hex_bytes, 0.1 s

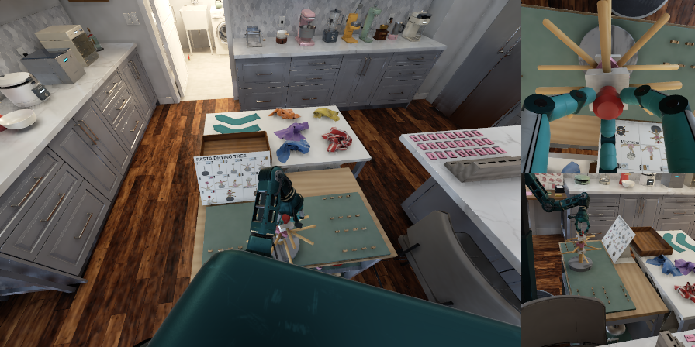R 102 695 354, 0 100 0, -96 0 29, 33, tips 0 -25 152, 21 12 152, -22 13 153. Base. Head -75 50. Camera 1003, 0 77 64, 100 0 0

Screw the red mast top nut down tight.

8057FF802802801665C1D8007F3800800800800800800800800800800800800
